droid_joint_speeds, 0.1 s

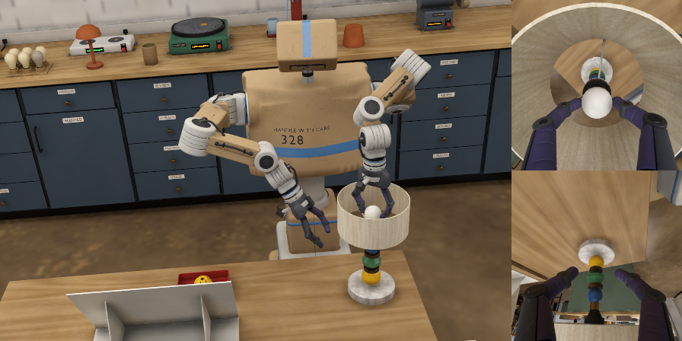R joints 105 18 -113 115 -38 -13 27, 379 -3 174, 23 51 -83, -91 41 0, 55, tips 0 -36 146, 0 35 147. L joints 134 0 -134 82 -53 48 -137, 440 132 290, 0 0 -100, -61 -80 0, 44, tips 0 31 146, 0 -29 147. Torso joints 493. Base. Camera 1934 -184 1328, -86 0 -51, 4 100 -7

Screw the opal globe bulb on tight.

[0.12, 0.33, 0.01, 0.36, -0.06, -0.01, 0.02, 0.56, 0.000, 0.000, 0.000, 0.000, 0.000, 0.000, 0.03, 0.00, 0.01, 0.00, -0.01, 0.02, 0.00, 0.59, 0.000, 0.048, 0.000, 0.000, -0.048, -0.002, 0.000, 0.000, 0.000, 0.00]
